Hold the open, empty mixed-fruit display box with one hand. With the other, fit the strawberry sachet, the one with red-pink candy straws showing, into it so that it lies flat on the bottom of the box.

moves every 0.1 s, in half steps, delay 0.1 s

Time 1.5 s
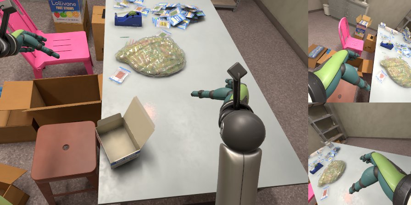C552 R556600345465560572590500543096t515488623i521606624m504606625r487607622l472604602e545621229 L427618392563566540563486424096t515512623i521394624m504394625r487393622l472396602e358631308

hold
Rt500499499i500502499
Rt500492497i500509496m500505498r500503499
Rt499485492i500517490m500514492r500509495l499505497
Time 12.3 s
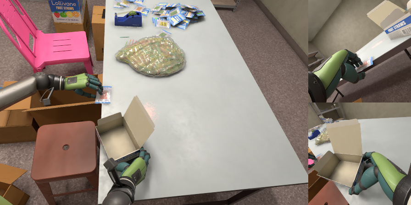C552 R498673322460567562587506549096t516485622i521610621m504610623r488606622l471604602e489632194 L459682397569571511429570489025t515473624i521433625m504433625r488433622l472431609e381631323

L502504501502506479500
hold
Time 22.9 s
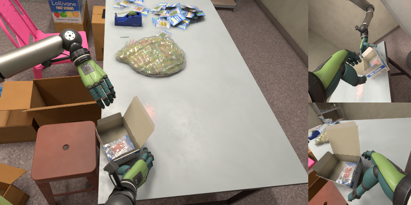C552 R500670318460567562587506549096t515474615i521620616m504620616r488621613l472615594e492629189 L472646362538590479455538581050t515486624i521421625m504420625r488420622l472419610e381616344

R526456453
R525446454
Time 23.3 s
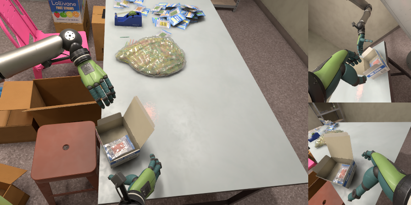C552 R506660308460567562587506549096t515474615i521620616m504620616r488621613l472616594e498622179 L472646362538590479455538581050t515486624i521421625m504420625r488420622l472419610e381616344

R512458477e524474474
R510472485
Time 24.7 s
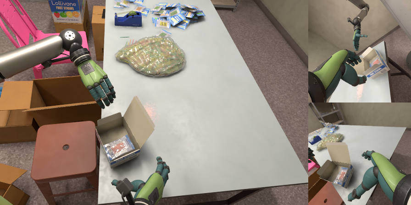C552 R509651303460567562587506549096t515474615i521620616m504620616r488621613l472616594e502618175 L472646362538590479455538581050t515486624i521421625m504420625r488420622l472419610e381616344

done
